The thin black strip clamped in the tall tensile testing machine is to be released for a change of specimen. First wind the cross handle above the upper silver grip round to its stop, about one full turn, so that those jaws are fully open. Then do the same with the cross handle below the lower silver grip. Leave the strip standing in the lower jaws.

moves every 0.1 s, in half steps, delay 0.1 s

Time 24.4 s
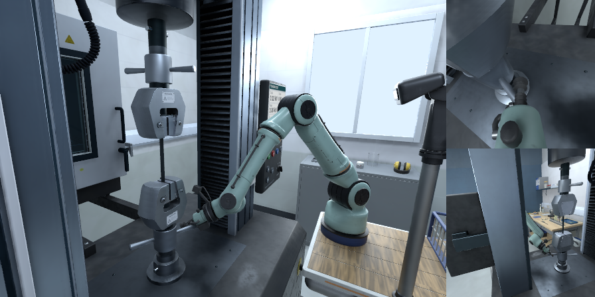C512 R471605419412547499502506600040e565505434

R522528406476524500500
R498522406476522500500
R474514410476522500500
R452504417476522502500
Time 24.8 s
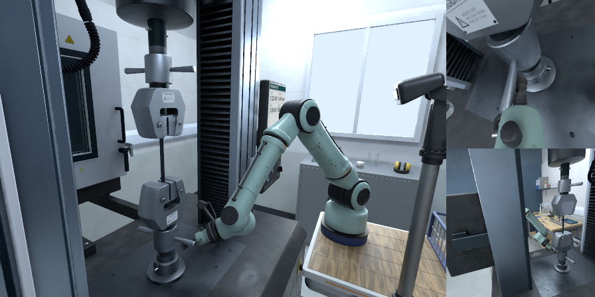C512 R471611399412548506520524595040e561512423

R433500432478522501500
R421498451478524501500
R412496476476524504500
R416494498478522503500
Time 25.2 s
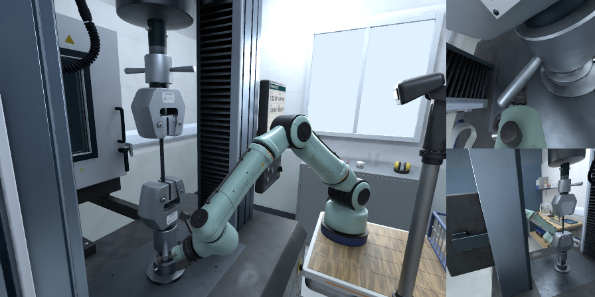C512 R454612388413548513535541584040e552524419

R437494512484520501500
R463492517488516501500
R485492511
hold
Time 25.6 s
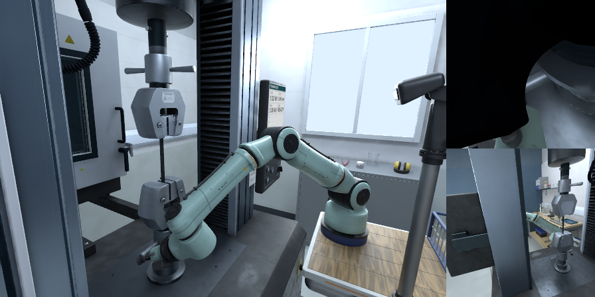C512 R444612390415548519544548575040e547531421

hold
R502492504500500500500
R498492506498502500500
R495494508498504500500
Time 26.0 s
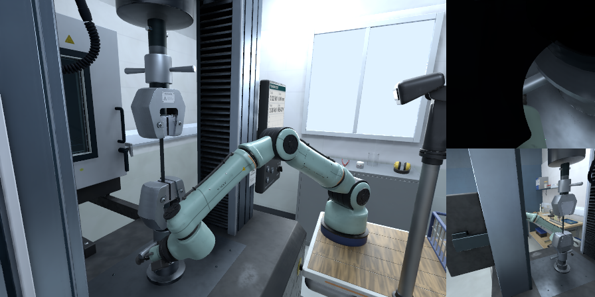C512 R444612390415548520545549575040e547531421

R493494511498506500500
R493492511496506500500
R495492510496506500500
R493492511498506500500
